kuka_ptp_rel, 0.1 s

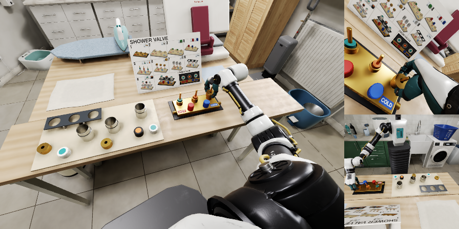R joints 19 48 84 44 -65 3, 511 -538 66, 0 0 -100, 99 -13 0, 37, tips 14 20 124, 24 72 125, 6 73 125, -10 40 61, -21 40 55. Torso joints 335. Base. Camera 81 -44 630, 54 -32 -78, -48 -88 2

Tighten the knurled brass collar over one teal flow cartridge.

PTP_REL {A1 1.31, A2 -3.34, A3 -0.12, A4 -9.19, A5 -3.94, A6 10.02}
GRIP(22.7)
SET_thumb({thumb_x -0.8, thumb_y -6.2, thumb_z 2.6})
SET_index({index_x 0.2, index_y 3.3, index_z 1.4})
SET_middle({middle_x 0.1, middle_y 3.3, middle_z 1.5})
SET_ring({ring_x 0.1, ring_y 0.0, ring_z -1.5})
SET_little({little_x -0.2, little_y -0.1, little_z -1.3})
